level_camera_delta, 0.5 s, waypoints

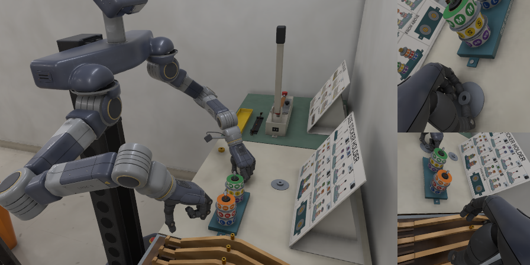R -55 514 563, 0 100 0, 83 0 55, 65, tips 15 7 125, 24 87 125, 6 87 125, -10 40 66, -21 39 60. L 122 698 973, 0 100 0, -45 0 89, 12, tips 17 -27 107, 18 -63 108, 6 -43 74, -10 -40 66, -21 -39 59. Base. Camera 697, -2 45 89, 100 5 0

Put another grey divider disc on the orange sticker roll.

R500500500t500499500i500500500m500500500r500500500l500500500 L500501500500499500488t501494497i501507497m500500496r500500496l501500497 B501499500
